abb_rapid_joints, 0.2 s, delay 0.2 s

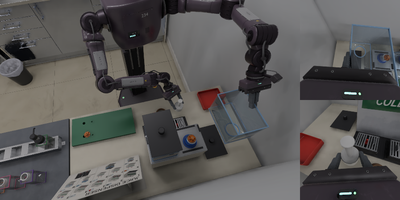R joints 50 13 -102 92 10 -68 -98, 473 116 83, 73 20 -66, 27 -96 0, 57. L joints 102 44 -86 67 -68 -7 -77, 731 294 417, 61 -9 -79, -15 -99 -1, 3. Torso joints 800. Base. Camera 856 -222 1068, -44 16 -88, 39 92 -2
T_ROB_R: MoveAbsJ [49.7,12.7,-102.3,92.1,9.7,-67.5,-97.5], vmax, fine, tool0;
T_ROB_R: g_MoveTo 57.0;
T_ROB_L: MoveAbsJ [102.2,43.9,-86.1,67.2,-67.6,-6.7,-76.8], vmax, fine, tool0;
T_ROB_L: g_MoveTo 2.8;
Set_torso [800.3];
Set_base [0.0,0.0,0.0];

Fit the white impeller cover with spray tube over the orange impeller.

T_ROB_R: MoveAbsJ [47.2,13.4,-83.9,95.6,0.3,-76.4,-101.0], vmax, fine, tool0;
T_ROB_R: g_MoveTo 43.6;
T_ROB_L: MoveAbsJ [102.3,44.2,-85.8,67.3,-67.7,-6.3,-76.7], vmax, fine, tool0;
T_ROB_L: g_MoveTo 0.0;
